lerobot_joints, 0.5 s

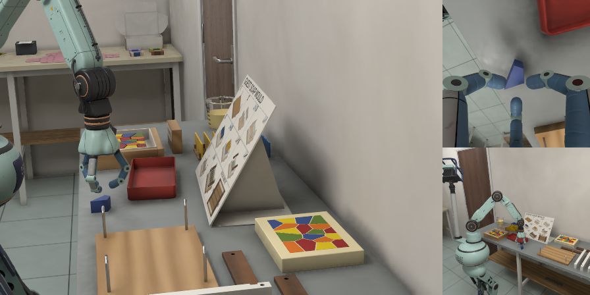R joints 50 36 110 7 31 -2, 292 -366 53, -1 0 -100, 59 -81 0, 32, tips 0 -24 133, 21 12 133, -21 12 133. Torso joints 308. Base. Camera 209 -2023 586, 21 94 -26, 97 -23 -3
{"j1.pos": 50.1, "j2.pos": 36.0, "j3.pos": 109.5, "j4.pos": 7.5, "j5.pos": 31.4, "j6.pos": -2.3, "grip.pos": 23, "thumb_x.pos": 0.0, "thumb_y.pos": -24.1, "thumb_z.pos": 133.2, "index_x.pos": 20.9, "index_y.pos": 11.9, "index_z.pos": 133.1, "middle_x.pos": -21.2, "middle_y.pos": 12.4, "middle_z.pos": 132.8, "t1.pos": 307.9, "forward.pos": 0.0, "left.pos": 0.0, "turn_left.pos": 0.0}

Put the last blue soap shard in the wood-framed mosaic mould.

{"j1.pos": 50.1, "j2.pos": 38.7, "j3.pos": 109.1, "j4.pos": 8.0, "j5.pos": 29.4, "j6.pos": -2.4, "grip.pos": 23, "thumb_x.pos": 0.0, "thumb_y.pos": -24.0, "thumb_z.pos": 133.2, "index_x.pos": 21.4, "index_y.pos": 11.7, "index_z.pos": 133.2, "middle_x.pos": -21.2, "middle_y.pos": 12.6, "middle_z.pos": 132.7, "t1.pos": 307.9, "forward.pos": 0.0, "left.pos": 0.0, "turn_left.pos": 0.0}
